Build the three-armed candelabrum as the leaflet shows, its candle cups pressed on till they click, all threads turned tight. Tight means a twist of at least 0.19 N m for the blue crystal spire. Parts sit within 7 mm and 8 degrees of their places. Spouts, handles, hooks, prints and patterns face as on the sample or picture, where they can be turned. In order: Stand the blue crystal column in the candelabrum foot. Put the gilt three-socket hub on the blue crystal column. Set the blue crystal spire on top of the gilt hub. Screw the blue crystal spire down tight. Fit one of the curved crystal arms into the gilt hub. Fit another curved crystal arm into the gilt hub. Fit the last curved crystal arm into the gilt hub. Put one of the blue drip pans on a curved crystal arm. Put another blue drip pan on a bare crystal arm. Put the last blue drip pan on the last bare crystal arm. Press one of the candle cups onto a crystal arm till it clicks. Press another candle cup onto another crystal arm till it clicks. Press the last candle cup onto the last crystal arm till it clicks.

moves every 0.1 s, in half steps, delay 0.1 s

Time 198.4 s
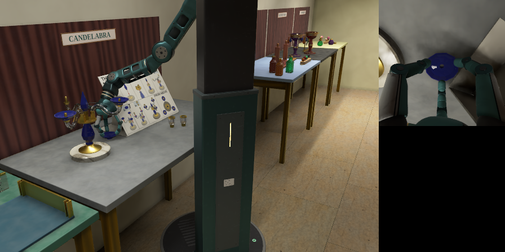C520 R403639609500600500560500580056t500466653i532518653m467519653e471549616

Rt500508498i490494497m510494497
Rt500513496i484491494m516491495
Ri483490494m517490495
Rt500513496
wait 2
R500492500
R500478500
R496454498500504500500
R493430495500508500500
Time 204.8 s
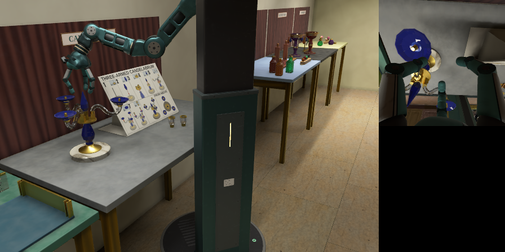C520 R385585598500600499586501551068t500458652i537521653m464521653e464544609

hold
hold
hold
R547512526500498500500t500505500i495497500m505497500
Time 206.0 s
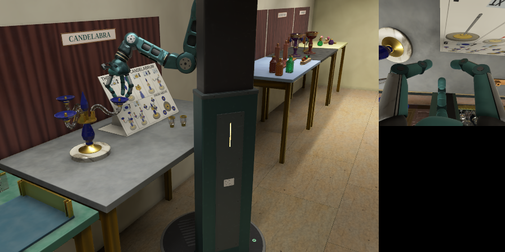C520 R427598620500600499585501552044t500469651i526515651m475515651e505562614

R618538559t500499501
R616538559502498498500
R614540559
R610548556
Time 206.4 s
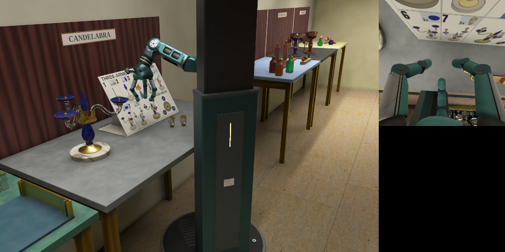C520 R451606632500600499584501554050t500467653i529517652m471517653e523563607

R606558554
R589566546
R568572534502498498500
R542568522
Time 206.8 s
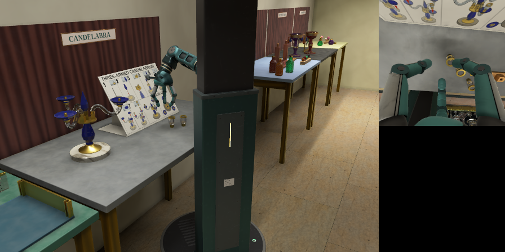C520 R471618642499600499584501554050t500467653i529517652m471517653e526562599

R521556512
R509536505
R502520504
hold
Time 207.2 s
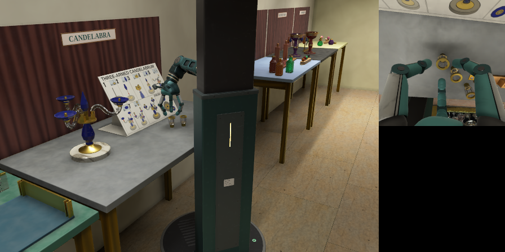C520 R476628644500600499584500554050t500467653i529517652m471517653e526562599

R500502500
hold
hold
R500516500t500506500i496498500m505497500
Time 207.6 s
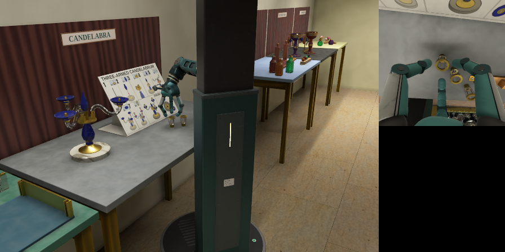C520 R476629644500600500584500554050t500467653i529517652m471517653e526562599

R500532502500500502500
R500540502t500506500i496497500
R500540500t500506500i496497500m505497500
R500530500t500506500i496498500m505497500
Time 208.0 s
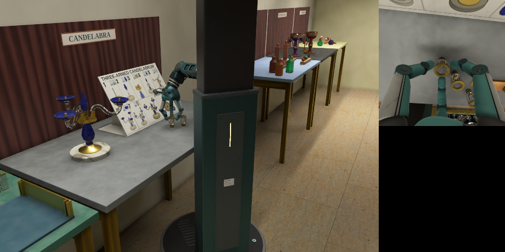C520 R476636644500600500584500554037t500475653i524514652m477514653e525563600

R500518500t500506500i496497500m505497500
R500508500t500501500i496497500m505497500
Ri496497500m505497500
Rt500507497i493496497m507496496
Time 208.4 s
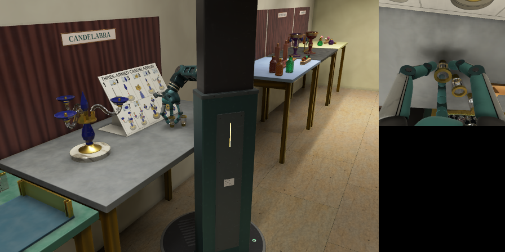C520 R475638644499600500584500554029t500478653i521512653m481511653e524563600

Rt500519491i480488488m520488488
Rt500527485i470482479m530483478
hold
Rm530482479
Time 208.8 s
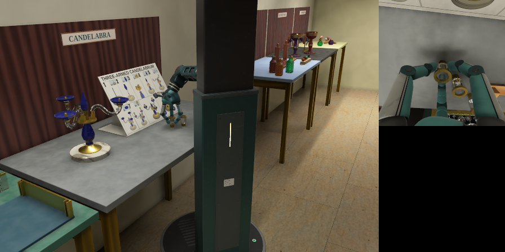C520 R476639644500600500584500554024t500481652i519511652m482510652e524563600

Rt500525486i470482479m530482479
Rt500526485i469482478m531482477
R498488500
R496476498t500527484i468481477m532481476
R481460492i467481476
R462448482t500528484m533481475
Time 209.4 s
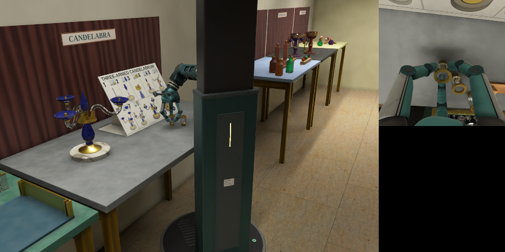C520 R474634643500600500584500554024t500481651i519511652m483510652e525563600

R434438466
R411434452500502500500
R394432446
R390436444498502500500
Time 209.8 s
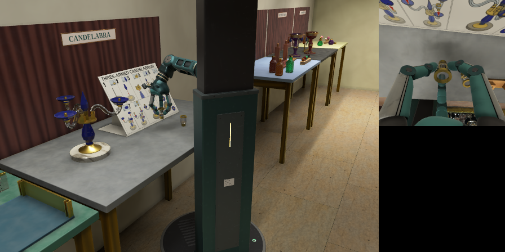C520 R458621635500600500584499554024t500481651i519511652m483510652e525563605

R388438444
R388438444
R388438444498502502500
R390440444498502500500
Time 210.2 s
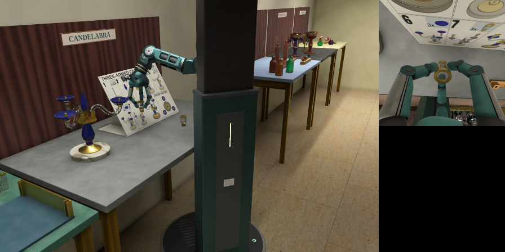C520 R435609623500600500585500553024t500481651i519511652m483510652e511563613

R390440444498502500500
R390438444
R392438444
R390438444
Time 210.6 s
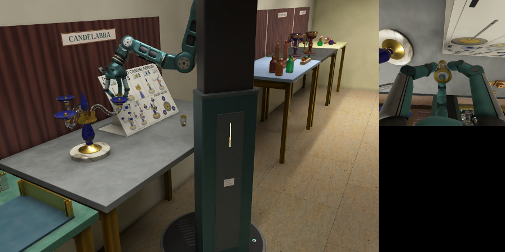C520 R412597612501600499585500552024t500481651i519511652m483510652e489558614

R390438444500502500500
R390438444
R392440444498502502500
R394442444498502502500
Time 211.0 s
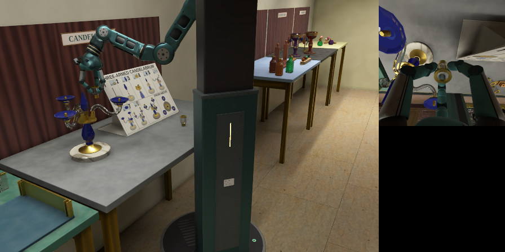C520 R389585600501600499586499551024t500481651i519511652m483510652e467546610

R403450449
R411462456
R430482467
R449498475
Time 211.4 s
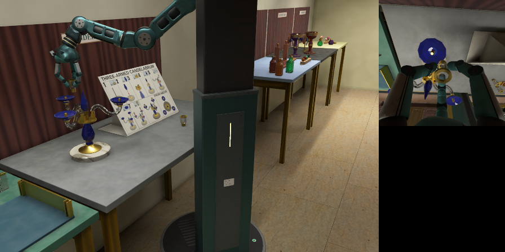C520 R371577591502600499586499551024t500481651i519511652m483510652e450530605

R473506487i467480475m532480475
R487506495
R496504498
hold
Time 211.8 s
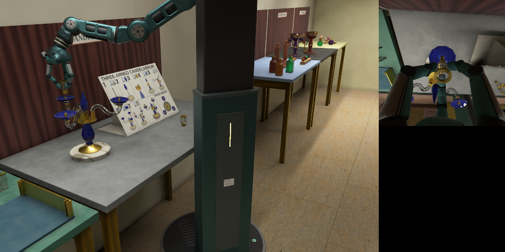C520 R367578589501600499586500551024t500481651i519511651m483510652e447525604

hold
hold
R502500502500502500500
hold
hold
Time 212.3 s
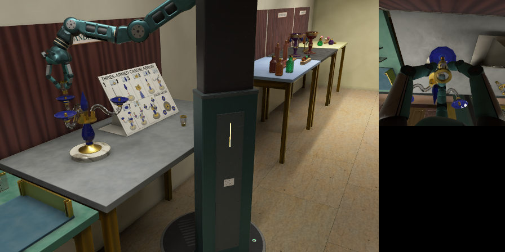C520 R367579589501600498587500550024t500481651i519511651m483510652e447526604

hold
Rt500527484i467480475m532480475
Ri467480475m532480475
Ri467480475m532480475
Ri468480475m532480475
Ri468480475m532480475
R500502500i468480475m532480475
R500508500500500498500i468480476m532480475
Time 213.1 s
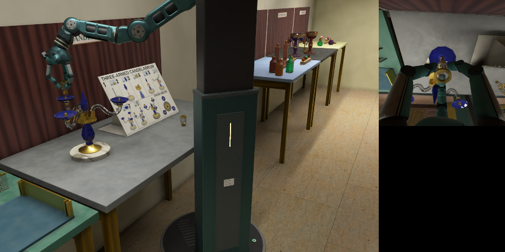C520 R367578589501600498587500550024t500481651i519511651m483510651e447526604

R500510500i468480476m532480475
R500510500i468480476m532480475
R500510500i468480475m532480475
R500512500i468480475m532480475
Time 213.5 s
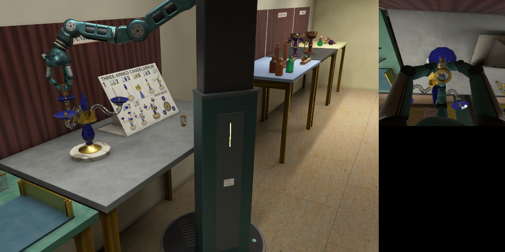C520 R367581589502600498587499550024t500481651i519511651m483510651e447525604

R500510500i468480476m532480475
R500510500i468480476m532480475
R502510500i468480476m532480475
R502512500i468480476m532480475
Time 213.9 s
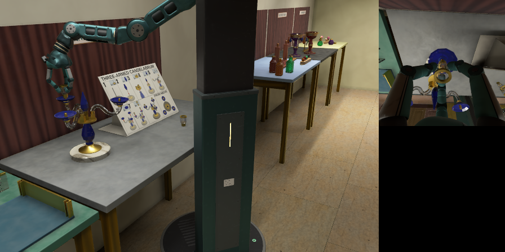C520 R366583589502600498587499550024t500481651i519511651m483510651e447525604

R502512500i468480475m532480475
R502510498i468479475m532479475
R504510498i468479476m532479475
R504512498i468479475m532479475
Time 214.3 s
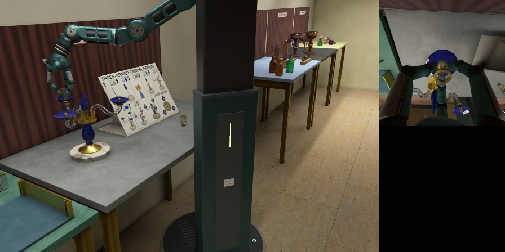C520 R366585589501600498587500550024t500481651i519511651m483510651e447525604

R504516498i468479475m532480475
R504520498i468479476m532480476
R506522497i468479476m532480476
R506522497i468479476m532480476
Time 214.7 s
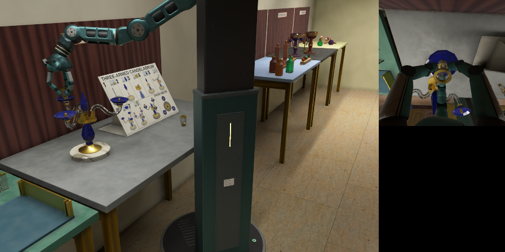C520 R366586589500600498587501550024t500481651i519511651m483510651e447525604

Ri468479476m531480476
R506522497i468479476m531480476
Ri468479476m531479476
Ri468479476m531480476
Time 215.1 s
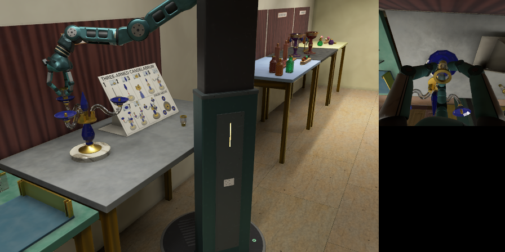C520 R366586589500600498587501550024t500481651i519511651m483510651e447525604

hold
Rt500517491i479488488m521488487
R504516500500498496500t500503499i496498499m504498499
R502510500t500499500i500500501m499500500
R502504500t500499500i501500500
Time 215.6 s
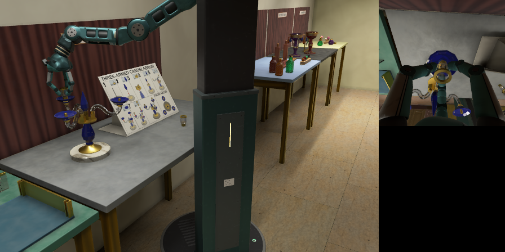C520 R366586589501600498586500551027t500480652i520512652m482511651e446524604

R500496500t500498500i501500500m499501500
R500486500t500498500i501501499m498501500
R502470500t500491500i506504500m493504500
R502448500t500489500i510506500m491505500
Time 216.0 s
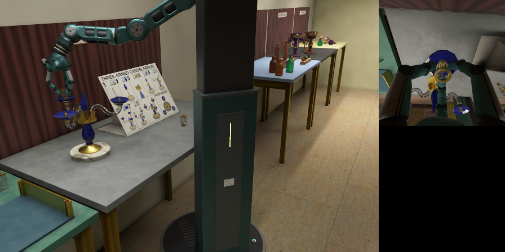C520 R366583589502600498586499551034t500475652i523513652m479512651e446525604

R515436507i508504501m493504501
R542438522500498500500t500496501i502501501
R574454535500496500500
R597486547500494500500
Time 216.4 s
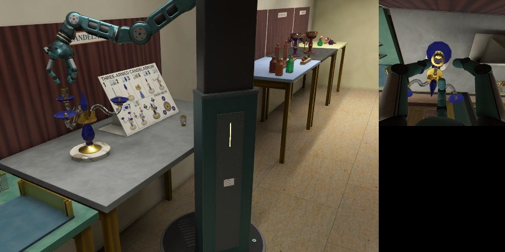C520 R374571592501600498585500552050t500467653i529517653m472516652e452532606

R610520554
R616544557500494498500
R614552555500494498500
R612554554502494498500
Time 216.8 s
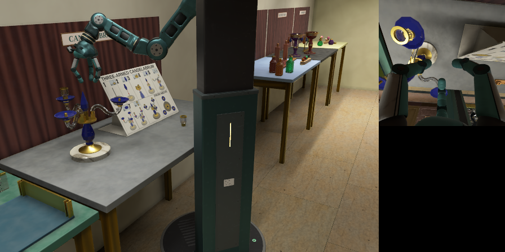C520 R396577603500600498583501555050t500467653i529517653m472516652e470549612

R612556554502494498500
R611556552500494498500
R614556553500494498500
R612554554
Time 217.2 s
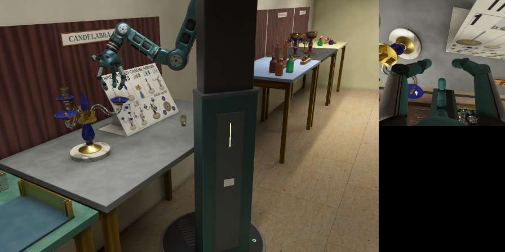C520 R419588614500600498581501559050t500467653i529517653m472516652e492559615

R612554554502494500500
R610554554502494500500
R610554554502494498500
R609554552500494498500
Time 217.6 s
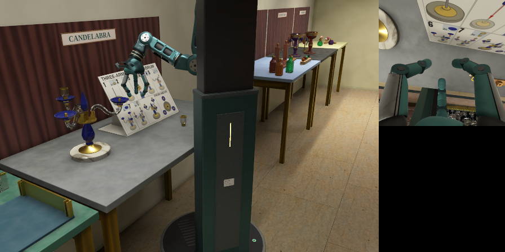C520 R442599625500600499579500562050t500467653i529517653m472516652e514563612

R609552552500494500500
R610554554502496500500
R610554554502496500500
R609556552502494498500
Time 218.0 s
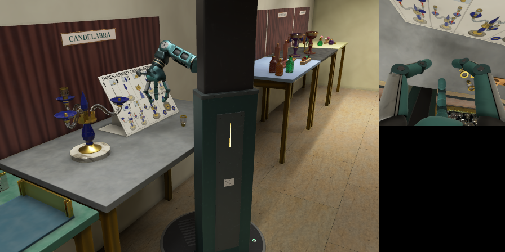C520 R465610636499600499577501564050t500467653i529517653m472516652e526563603

R607556552502494498500
R595556547502494498500
R578554541
R557550529502496498500
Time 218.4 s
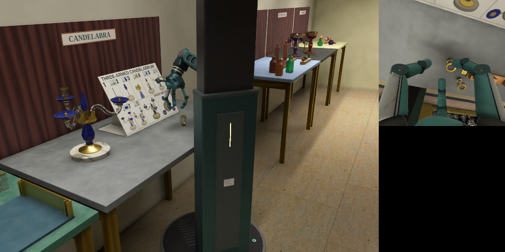C520 R485622645499600499574502567050t500467653i529517653m472516652e524562597

R538544520
R519530512502498498500
R509518507
hold
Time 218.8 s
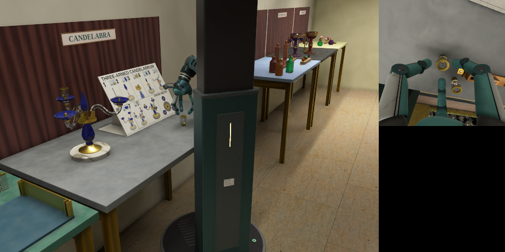C520 R490628648499600500573501568050t500467653i529517653m472516652e522562597

hold
hold
R500516500t500506500i495497500m504498500
R502532500
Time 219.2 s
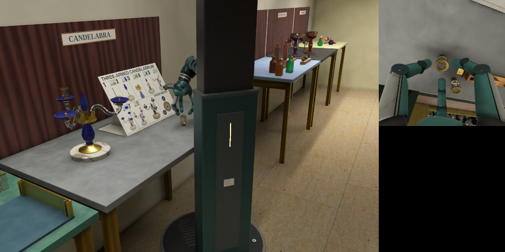C520 R490630648500600500573500568047t500468653i528516653m472516652e522562597

R502542500t500506500i495497500m504498500
R500540500t500506500i495497500m504498500
R500530500t500506500i495497500m504498500
R500518500t500506500i495497500m504498500
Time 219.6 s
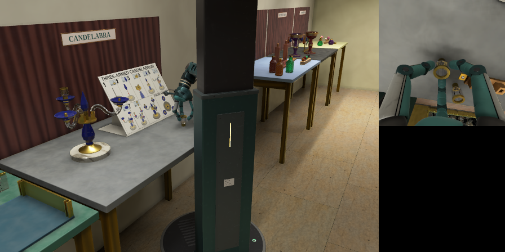C520 R490637648500600500573500568033t500477653i521512653m477513652e521563599

R500510502t500501499i495497499m504498500
R500504500i499500499m504498500
Rt500512495i487492493m513493494
Rt500523489i474485484m525486485
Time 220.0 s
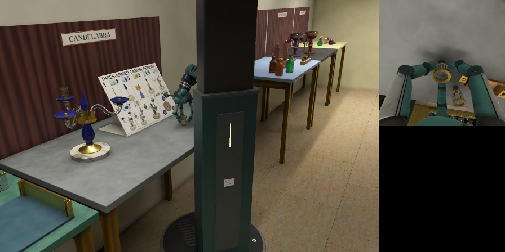C520 R490638648500600500573500568028t500479652i519511652m480511652e521563599

Rt500526487i469482479m529483480
Rt500520490i474485484m524486485
hold
Rm525485484
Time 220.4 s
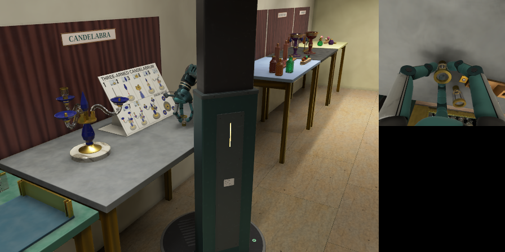C520 R490639648500600500573500568025t500481651i518510652m480511652e521563599

R500498500
R500488500
R498476500
R494456497
R485436489
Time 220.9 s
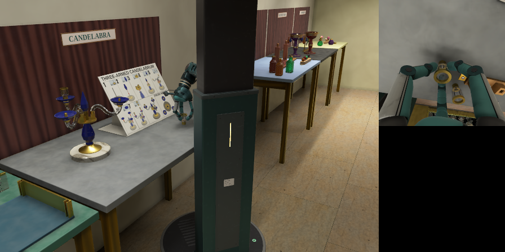C520 R490634648500600500573500568025t500481651i518510652m480511652e522563598

R461420476t500522489i471484481m528484481
R436412460t500524487i468482478m531482478
R415418448500502500500t500527484i466481474m534480474
R406430441
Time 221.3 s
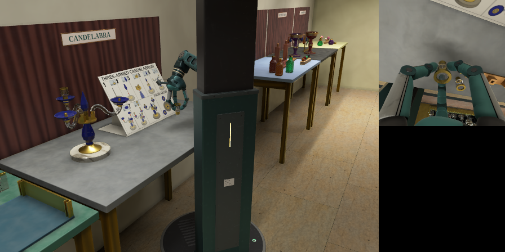C520 R478617640500600500574499568025t500482651i518510652m480511652e527562597

R397442436498502502500i466481475
R395450434t500526485
R395452434498502502500
R397450430
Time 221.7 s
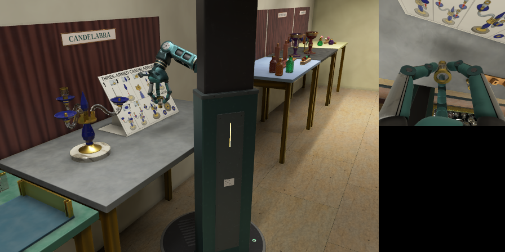C520 R457606627500600500574500567024t500482651i518510652m480511652e525563606

R402446425498502502500
R408442420
R419438413498502504500
R431434406
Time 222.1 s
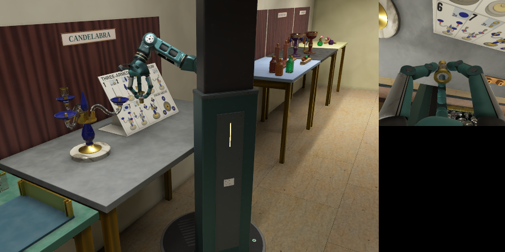C520 R439594611499600500575501566024t500482651i518510652m480511652e512563611

R446432401500502502500
R460430397
R471438402498502502500
R475450412
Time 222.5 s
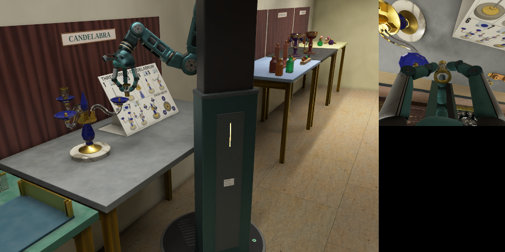C520 R429581590498600500576501565024t500482651i518510652m480511652e497561608

R481472431498502500500
R487492449
R493504471
R497506486i466482475m535481473
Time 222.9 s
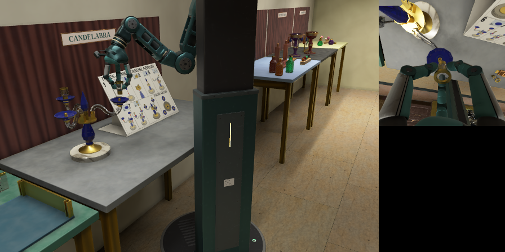C520 R426578579499600500576501565024t500482651i518510652m480511652e492559604

Ri466482475m535481473
Ri466482475m535481473
Ri466482475m535481473
Ri466482475m535481473
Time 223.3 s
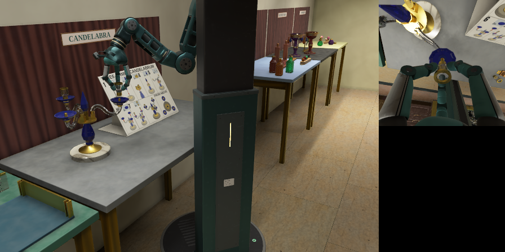C520 R426578578498600499576502565024t500482651i518510652m481511652e493559604

Ri466482475m535481473
Ri466482475m535481473
Ri466482475m535481473
Ri466482475m535481473
Ri465482475m535481473
Ri465482475m535481473
Ri465482475m535481473
R500500500i465482475m535481473
R500504500i465482476m535481473
R500508500i465483476m535481473
R500510500i465483475m535481472
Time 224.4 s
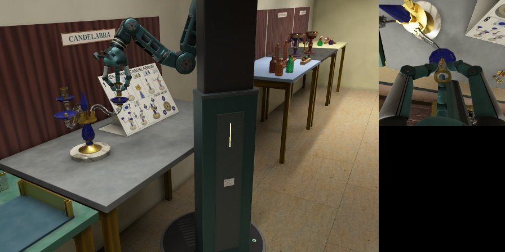C520 R426579578498600499576502565024t500482651i518510652m481511652e493559604

R500510500i465483475m536481473
R500512500i465483475m535481473
R500512500i465483475m535481473
R500512500i465483475m535481473
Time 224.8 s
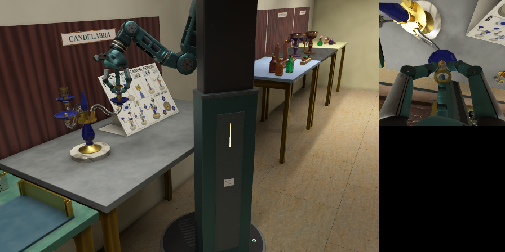C520 R426582578498600499576502565024t500482651i518510652m481511652e494560604

R500510500t500525486i465483475m536481473
R500510500i465483475m536481473
R500510500i465483475m536481473
R500512500i465483475m536481473
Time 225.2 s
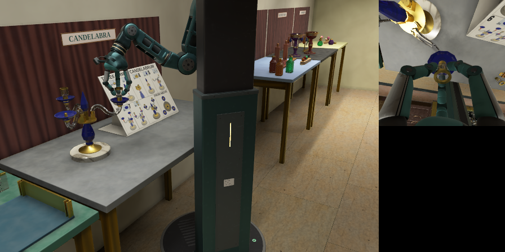C520 R426584578498600499576502565024t500482651i518510652m481511652e495560604

R500512500i465483475m536482473
R500512500i465483475m535482473
R498514498i465483475m535482473
R498518498i465483475m535482473
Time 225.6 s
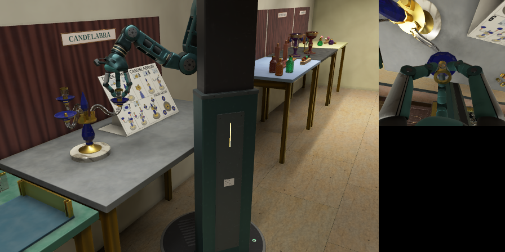C520 R426585578498600499576502565024t500482651i518510651m481511651e496560604

R498522498i465483476m535482474
R498522498i465483476m535482474
R496522498t500526485i466481475m533481477
R496522498502500496500
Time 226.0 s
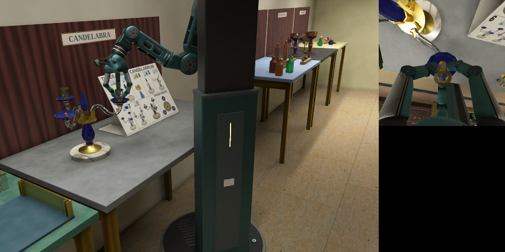C520 R426586578497600499576503565024t500482651i517510651m480511651e496560605

hold
hold
R498518498t500519490i475486484m525486485
R498512500t500506498i492495497m508495497
R500506500t500499500i500500501m500500501
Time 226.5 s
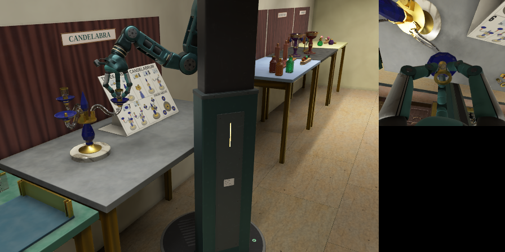C520 R426586578498600499576502565025t500482651i518510651m480512651e496560604

R500500500t500499500i501500500m499500500
R500492500t500499500i501500500m499500500
R500478500t500498499i501501499m499501499
R502456502500502500500t500492500i505503500m495503500
